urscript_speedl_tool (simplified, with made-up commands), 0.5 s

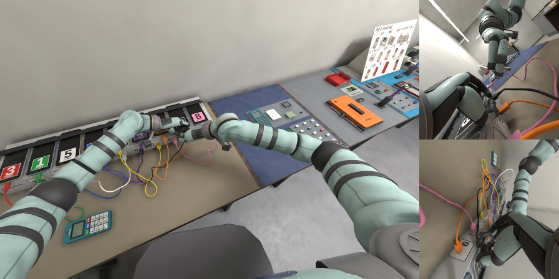R -74 480 363, -32 69 65, -92 -5 -39, 18, tips 14 18 90, 14 60 92, 5 37 63. L -92 505 397, 50 86 12, -80 51 -32, 3, tips 15 -27 91, 15 -48 91, 5 -37 54. Base. Head -9 46. Camera 1331, 2 82 58, 100 -2 0

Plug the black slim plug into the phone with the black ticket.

right: speedl(in_tool([0.000, 0.000, -0.001, 0.00, 0.00, 0.00]), a=5)
right: rq_move(199)
right: set_thumb([0.000, 0.000, 0.000])
right: set_index([0.000, 0.000, 0.000])
right: set_middle([0.000, 0.000, 0.000])
left: speedl(in_tool([-0.004, 0.001, 0.001, -0.01, -0.01, -0.02]), a=5)
left: rq_move(255)
left: set_thumb([0.001, -0.004, -0.002])
left: set_index([0.001, 0.004, -0.001])
left: set_middle([0.000, 0.000, -0.002])
set_base([0.000, 0.000, 0.000])
set_head([0.00, 0.00])
